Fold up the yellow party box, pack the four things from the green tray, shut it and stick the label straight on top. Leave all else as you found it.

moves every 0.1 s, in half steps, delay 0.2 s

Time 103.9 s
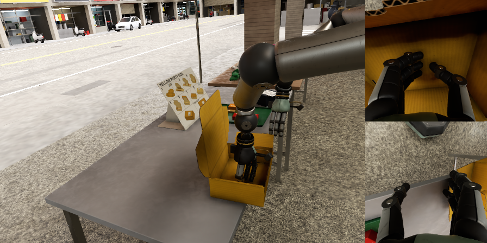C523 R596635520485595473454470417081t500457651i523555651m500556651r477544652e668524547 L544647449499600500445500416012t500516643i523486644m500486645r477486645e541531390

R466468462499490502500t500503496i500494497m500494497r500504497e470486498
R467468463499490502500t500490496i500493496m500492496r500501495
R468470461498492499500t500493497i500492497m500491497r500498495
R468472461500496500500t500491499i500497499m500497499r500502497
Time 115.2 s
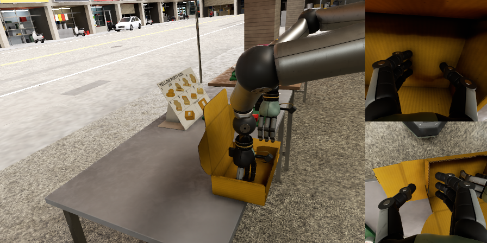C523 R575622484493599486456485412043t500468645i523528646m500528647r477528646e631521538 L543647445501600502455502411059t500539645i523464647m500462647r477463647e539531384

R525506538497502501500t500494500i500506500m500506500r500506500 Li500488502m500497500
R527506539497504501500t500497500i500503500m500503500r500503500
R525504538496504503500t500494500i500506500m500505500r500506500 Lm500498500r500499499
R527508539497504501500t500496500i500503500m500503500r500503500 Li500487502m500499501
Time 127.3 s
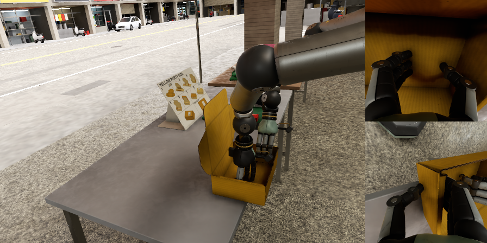C523 R571643481481589459462455419008t500487643i523513644m500513644r477513644e639535539 L543647445501600502455502411059t500539645i523463646m500462647r477463647e539531384

R497492501485500508500
R497490501479500510500e519502507
R498488499479500510500e523502508
hold
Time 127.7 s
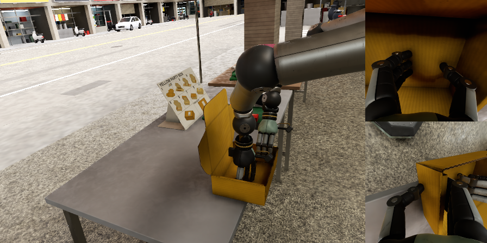C523 R571643481478586453463449423006t500488643i523512644m500512644r477512644e642536539 L543647445501600502455502411059t500539645i523463646m500462646r477463647e539531384

Rt500524487i500487495m500488495r500488495 Lm500499500
Lm500500501
hold
R497490496
hold
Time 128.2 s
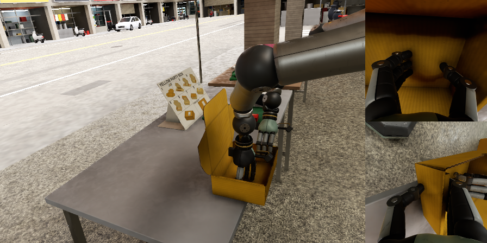C523 R571642481476582448465443426007t500488643i523512645m500512645r477512645e644537540 L543647445501600502455502411059t500539645i523463646m500462647r477463647e539531384

hold
R497496494508500497500t500520491i500490496m500491496r500491496
R497502492521500490500t500514494i500493497m500494497r500494497
R497506489524500488500t500510497i500495498m500496499r500496499 Lm500501500
R497512489527500487500t500507498i500497499m500498499r500497499 Li500485502
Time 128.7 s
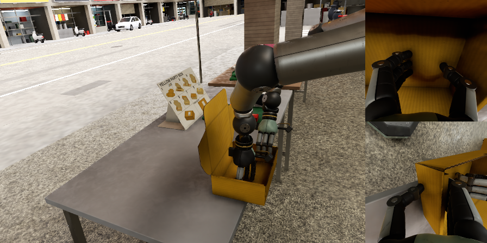C523 R571643481478585453463448423006t500488643i523511645m500512645r477512645e643537540 L543647445501600502455502411058t500539645i523463646m500462647r477463647e539531384

R497518489528500485500t500505499i500498499m500499500r500499500
R497522489528498485500t500504500i500499500 L505516496t500498500i500494502m500502500r500502500
R498524487528498485500t500505499i500501500m500500501r500501500 L505490496t500495500i500503501m500505500r500505500e502490513
R499524488527500487500t500504498m500501500 L505454496t500491500i500508500m500509500r500509500e495464504
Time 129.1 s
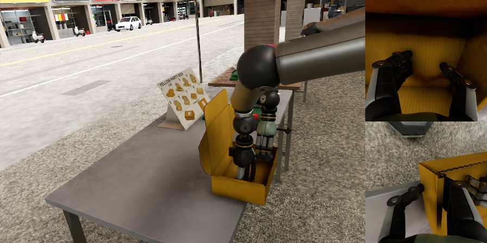C523 R571644481486595471459468415006t500488642i523511645m500512645r477512645e633534536 L543647445500600502455502411058t500539645i523463646m500463647r477463647e539531384

R504516493520500492500t500505498i500499500m500499500r500499500 L502418501t500489500i500513499m500511500r500511500e491444500
R508506497t500503499i500497500m500497499r500497500 L503402506499500502500t500488500i500512499m500512500r500512500e491438495
L509412530504504502500t500489500i500511500m500507500r500505500
Rt500502500 L511432553508508502500t500495500i500505500m500505500r500505500
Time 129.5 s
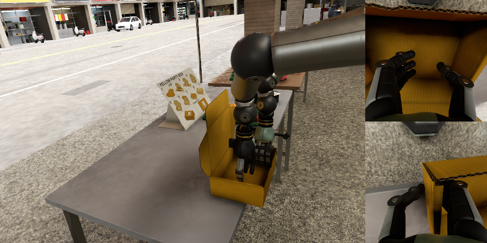C523 R569648480493599485458484411006t500490642i523513645m500513645r477513645e622535530 L543635445499600500455500411041t500531645i523471647m500472647r477472647e537524384

Rr500498499 L510464573511510501500t500496500i500505500m500504500r500504500
L510490584512512499500t500497499i500501499
L511502587513512500500t500498500i500502500m500501500r500501500
L510502584513512500500t500498500i500501500m500501500r500501500e524510549
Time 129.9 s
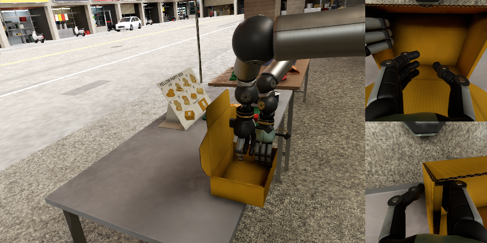C523 R570647479493599485458484411006t500489643i523513646m500513646r477513646e622535529 L545623458498600507450505414027t500523645i523479647m500478647r477479647e538516387

L512504581513510500500t500499500e526510550
L513508574512510502500
L516512560
L515514544
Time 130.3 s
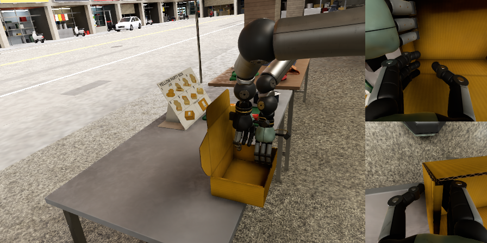C523 R570647479493599485458484411006t500489643i523513646m500513646r477513645e622535529 L548624476499599516443513419024t500521645i523480647m500480647r477480647e543519397

L510510523
hold
hold
hold
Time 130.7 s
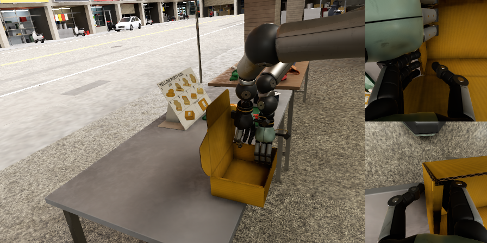C523 R570647480493599485458483411006t500489643i523513646m500513646r477513645e622535529 L550627485499598518442514420024t500521645i523480646m500480647r477480647e548522405

hold
Li500501500
L500500496
L499500493
hold
Li500502500
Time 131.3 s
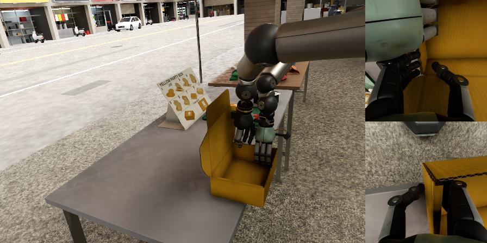C523 R570647480493599485458483411006t500489643i523513646m500513646r477513645e622535529 L550627484499598518442514420024t500521645i523479647m500480647r477480647e548522405

hold
Li500503500
L498506495
L497518494
L494528490i500503499
L495536488i500503500
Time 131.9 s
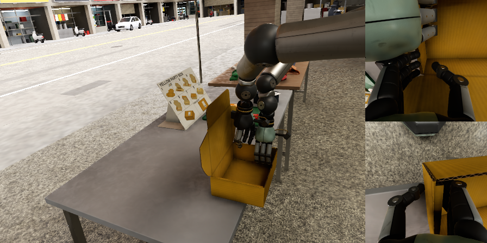C523 R570647480493599485458483411006t500489643i523513646m500513646r477513645e622535529 L550627484499598519442515420024t500521645i523479647m500480647r477480647e548522404

Rt500502500i500496499r500498500 L495542488i500504501
L495548488i500506501
L494552486i500507502
Rr500497499
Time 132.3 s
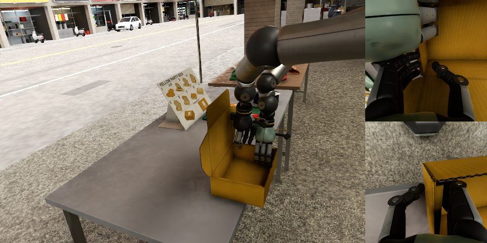C523 R570647479493599485458484411006t500489643i523513646m500513646r477513646e622535529 L550628484502598520442517420023t500521645i523479643m500480646r477480647e548524404

Rt500503499m500496499 Li500506504
hold
Li500507505m500498503
hold
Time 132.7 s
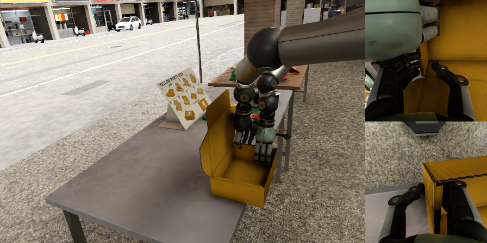C523 R570647479493599485458484411006t500489643i523513646m500513646r477513646e622535529 L550629485503598521442519421022t500521645i523481642m500482644r477480647e548525404

Li500507505
Ri500495498 L493542483i500507506m500496504
R497502501500500500500 L497502501500500500500t500501500i500502508m500495504r500499500
Lm500495503
Li500500504m500500499
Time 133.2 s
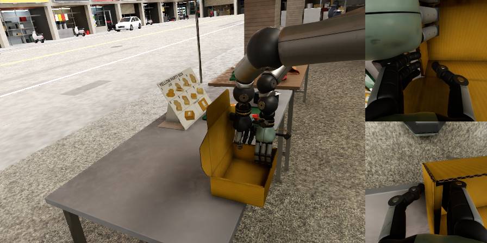C523 R570647479493599485458483411006t500489643i523513646m500513646r477513646e622535529 L550628485504598521443519420024t500521645i523481645m500480647r477480647e548525404

Lt500501500i500497503
R500500500 Li500496502m500502498
L500512496t500499500i500496501m500502499r500501500
L497508492494500511500t500501500i500492501m500499499r500499500
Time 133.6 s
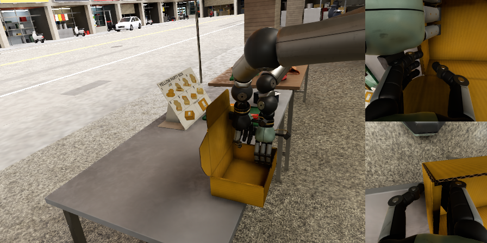C523 R569647479493599485458483411006t500489643i523512646m500512646r477512646e622535529 L550627485506597522443521421026t500522645i523485649m500479647r477479647e547524403

L496504487493502514500i500492500
L494510486496502512500i500493500
L496516487i500496499
L497524489i500498499
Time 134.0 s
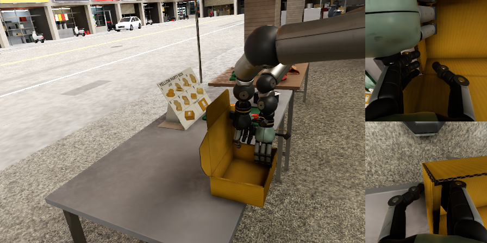C523 R569647479493599485458483411006t500489643i523512646m500512646r477512646e622535529 L549627484501598519441515421027t500523645i523477649m500479646r477479647e548523404

L497530492498500504500i500500499
L499528493i500502500
Li500503502
Rt500503499i500497499m500498499r500499500 Li500504503
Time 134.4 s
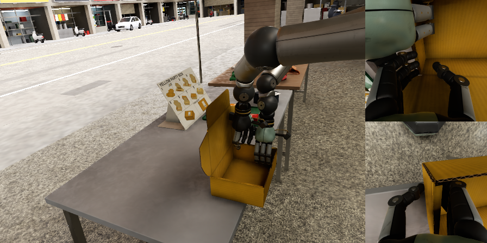C523 R569647479493599485458484411006t500489643i523512646m500512646r477512646e622535529 L548628483501598520441516421027t500523645i523473645m500478646r477478647e547524403

Rm500497499r500498500 Li500505503
R500502500t500505498i500496498m500496499r500497499 L498522490t500502500i500503503m500498500r500498500
R500504500t500507498i500495498r500496499 L498516490i500503503
R500506500t500508497i500494497m500495498 L498510490t500502500i500503503
Rt500509497m500494498r500495499 L499504493i500505503
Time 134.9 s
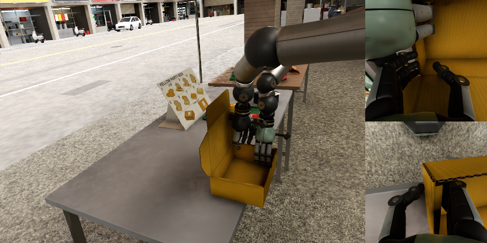C523 R570647479493599485458483411006t500489643i523512646m500512646r477513646e622535529 L548628483501598520441517421029t500524645i523474646m500477646r477478647e547524403

Ri500493498r500495498 L499500493
L499502493i500506501
L498508490i500507499
L497516489i500507499
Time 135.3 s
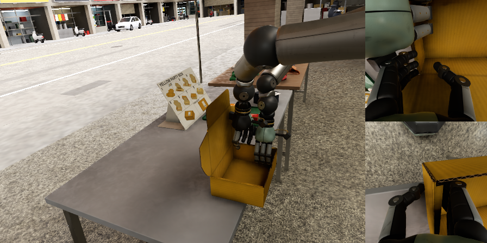C523 R570647479492599485458483411005t500490643i523512646m500512646r477512646e622535529 L548627483500598519441515421031t500525645i523473649m500476646r477477647e547523403

L498526490i500508498
L497536489i500509498
L496544487i500510498
L495552484
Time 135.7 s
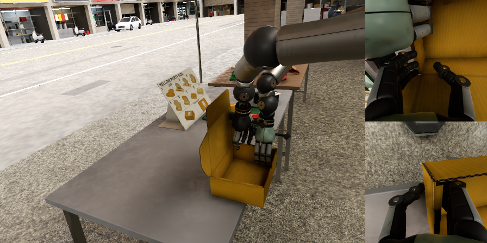C523 R570647479493599485458483411005t500490644i523512646m500512646r477512646e622535529 L548627483500598520441516421031t500525645i523473647m500476646r477477647e547523402

L494558481i500511501
L493558478
R497502501 L497500501500500500500t500501500i500511504m500499502r500499500
L497502501m500499502
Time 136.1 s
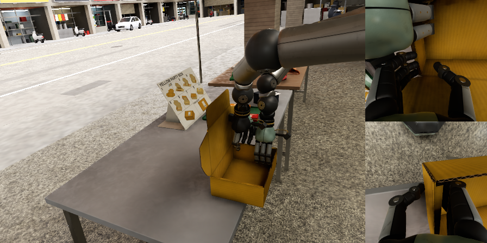C523 R570647479492599485458483411005t500490644i523512646m500512646r477512646e622535529 L548629483503597522442520421031t500525645i523473643m500476645r477477647e546525402

Li500507502
Li500497500m500500501
Li500493500m500499501
R498500499t500505498i500496498m500496499r500497499 L504492493i500494499m500500501
